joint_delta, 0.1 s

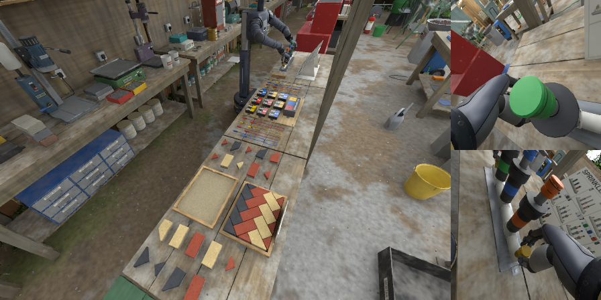R joints 86 64 -117 120 58 -30 22, 439 -191 75, -1 0 -100, 65 76 -1, 20, tips 15 30 124, 24 65 125, 7 66 125, -10 40 62, -21 40 56. L joints 44 41 -69 126 20 -114 106, 438 190 92, 0 0 -100, -75 -66 0, 39, tips 15 -19 124, 23 -73 125, 6 -73 125, -10 -40 63, -21 -39 57. Torso joints 728. Base. Camera 875 -2417 959, -35 60 -72, 89 45 -5

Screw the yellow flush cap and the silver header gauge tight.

R421506579544316394764485t500512497i499494499m500492498r500500497l501500499 L519566471536506624395485t501486498i499507499m500509498r500500498l501500498
